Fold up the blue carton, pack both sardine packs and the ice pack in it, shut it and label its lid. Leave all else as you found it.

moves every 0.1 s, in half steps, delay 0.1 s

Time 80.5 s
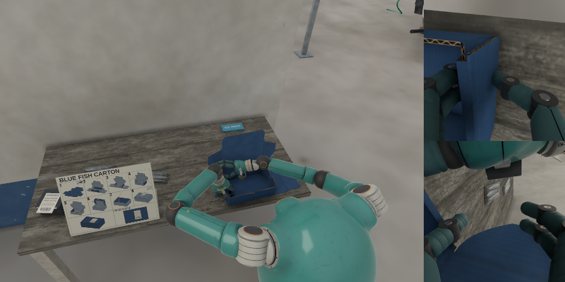C544 R511777478405531500469405500062t500460646i512539646m488539647e637764455 L520804458529595509408530475012t500503643i512473646m488474646e466737388

L498504500504500481500
L498502500503500488500
hold
Lt500486492i500516494
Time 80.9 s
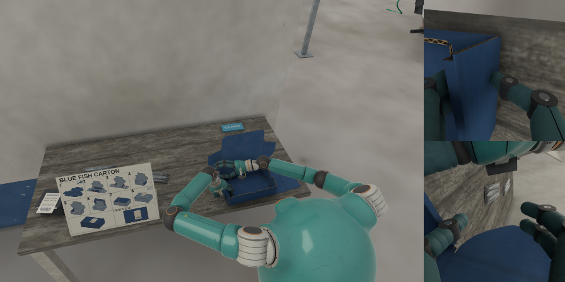C544 R511777478405531500469405500062t500460646i512539646m488539647e637764455 L520805458537592510411538476011t500502643i512474646m488474646e465739386

hold
hold
hold
hold
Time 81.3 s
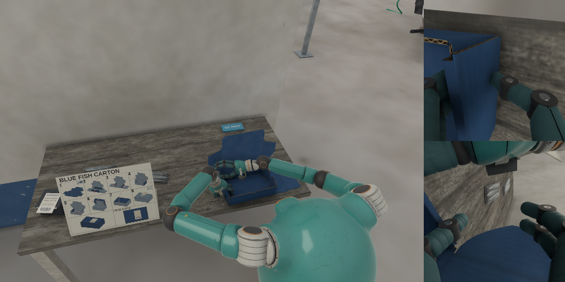C544 R511777478405531500469405500062t500460646i512539646m488539647e637764455 L520805458537592510411538476010t500502643i512475645m488475646e465739386

L502502498
hold
hold
hold
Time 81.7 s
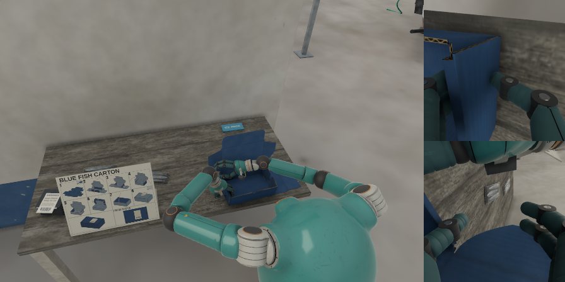C544 R511778478405531500469405500062t500460646i512539646m488539647e637764455 L520805457537592510411538476010t500502643i512475645m488475646e465739386

R506500501 L500502500498500504500
R510502503 L502502500497500510500t500485493i500516495m500517494
R515502504 L504502500496500515500
R515502504 L502504500496500515500
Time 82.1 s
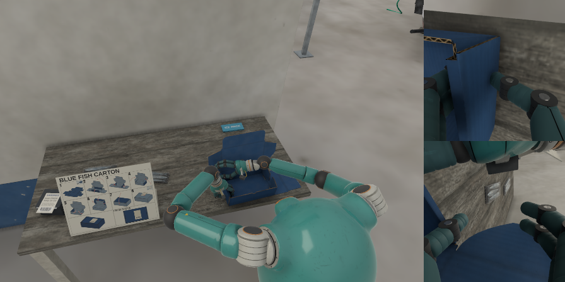C544 R513778479405531500469405500062t500460646i512539646m488539647e639764455 L520805457530595509408531475009t500502643i512476645m488476646e466737388

R508510503 L502506500495500513500
R504518502 L502508500495498513500
R502520500 L502510500494498515500
R502522502 L500510500496500515500
